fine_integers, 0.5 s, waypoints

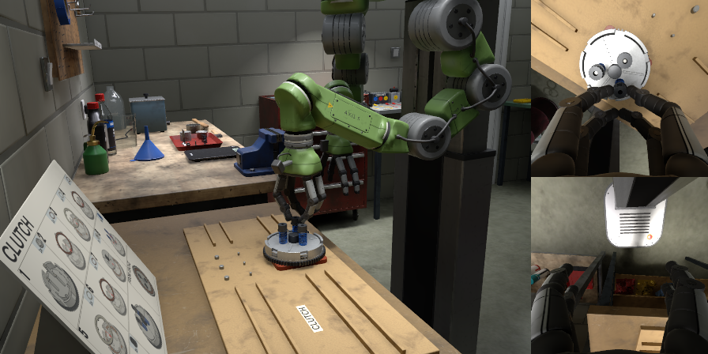R 149 -121 56, 0 0 -100, 0 100 0, 126, tips 18 -74 147, 18 74 147, -18 74 147, -18 -74 147. L 408 155 94, 0 0 -100, 50 -86 0, 16, tips 19 17 147, 18 -16 147, -18 -8 144, -18 6 144. Base. Camera 819 993 430, -36 -90 -26, -92 38 -4
14906,-12064,5624,-9,-31406,0,12610,1842,-7383,14668,1842,7365,14673,-1842,7364,14673,-1842,-7365,14673,40832,15529,9441,-30316,-8172,-1,1644,1866,1657,14672,1842,-1587,14657,-1842,-800,14363,-1842,616,14375,0,0,0

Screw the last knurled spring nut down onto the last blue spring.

14906,-12068,5625,-8,-31411,-6,12610,1842,-7381,14668,1842,7362,14675,-1842,7362,14675,-1842,-7362,14675,42293,14702,9472,-22881,-21485,54,2367,1864,2041,14641,1842,-1874,14662,-1842,-1528,14456,-1842,1541,14466,-14,-2,0
